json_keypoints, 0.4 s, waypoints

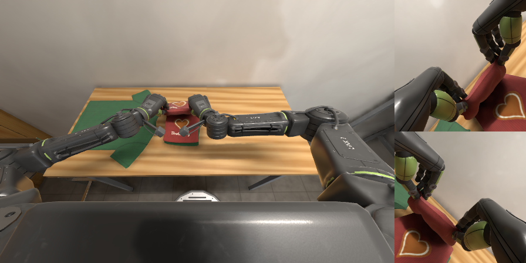R 493 26 144, 48 20 -85, 79 32 52, 0, tips 17 38 124, 17 55 126, 3 51 126, -13 47 122, -28 48 110. L 495 145 143, 49 -13 -86, -78 37 -50, 1, tips 13 -35 124, 21 -51 126, 3 -51 128, -13 -47 122, -28 -49 109. Base. Head 0 58. Camera 92 1 597, 53 0 -85, 0 -100 0
{"right": {"points": [435.9, 1.6, 246.1, 485.4, 22.4, 138.3, 501.3, 28.8, 148.7], "thumb": [17.4, 37.9, 124.2], "index": [17.2, 54.7, 126.1], "middle": [3.4, 51.5, 126.2], "ring": [-12.7, 47.4, 121.8], "little": [-27.6, 48.4, 109.6]}, "left": {"points": [436.4, 160.2, 246.9, 487.0, 148.6, 138.1, 503.5, 140.8, 148.7], "thumb": [13.2, -35.2, 123.8], "index": [21.0, -51.5, 125.9], "middle": [2.6, -51.1, 127.6], "ring": [-12.5, -46.6, 121.9], "little": [-27.9, -48.6, 109.5]}, "base": [0.0, 0.0, 0.000], "head": [0.001, 1.012]}

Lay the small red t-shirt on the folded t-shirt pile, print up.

{"right": {"points": [377.8, 3.7, 196.1, 430.5, 23.9, 89.7, 446.1, 30.3, 100.5], "thumb": [18.8, 66.9, 110.1], "index": [19.7, 35.1, 118.2], "middle": [4.7, 40.9, 120.5], "ring": [-12.7, 47.9, 121.8]}, "left": {"points": [378.9, 160.7, 195.2, 434.2, 149.2, 88.9, 449.5, 141.8, 99.5], "thumb": [18.6, -65.3, 110.4], "index": [19.1, -32.8, 117.8], "middle": [5.3, -38.1, 120.2], "ring": [-12.5, -46.4, 121.8], "little": [-27.8, -48.6, 109.5]}}
